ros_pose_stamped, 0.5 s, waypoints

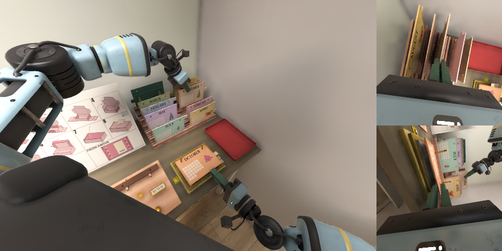R 417 11 42, 54 83 -12, 5 10 99, 9. L 716 243 182, 42 -26 -87, -56 -83 -2, 3. Base. Head 22 47. Camera 200 30 515, 63 25 -73, 37 -93 0
right_pose: {position: {x: 0.4171, y: 0.0107, z: 0.0421}, orientation: {x: 0.208, y: 0.718, z: 0.636, w: 0.193}}
right_gripper: {position: 0.0091}
left_pose: {position: {x: 0.7161, y: 0.2435, z: 0.1819}, orientation: {x: 0.922, y: -0.288, z: 0.250, w: 0.065}}
left_gripper: {position: 0.0028}
base: {forward: 0.0000, left: 0.0000, turn_left: 0.000}
head: {pan: 0.382, tilt: 0.820}

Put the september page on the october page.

right_pose: {position: {x: 0.3998, y: 0.0018, z: 0.0866}, orientation: {x: 0.215, y: 0.628, z: 0.694, w: 0.280}}
right_gripper: {position: 0.0220}
left_pose: {position: {x: 0.6783, y: 0.2241, z: 0.2690}, orientation: {x: 0.922, y: -0.298, z: 0.212, w: 0.130}}
left_gripper: {position: 0.0000}
base: {forward: -0.0001, left: -0.0002, turn_left: 0.000}
head: {pan: 0.380, tilt: 0.820}
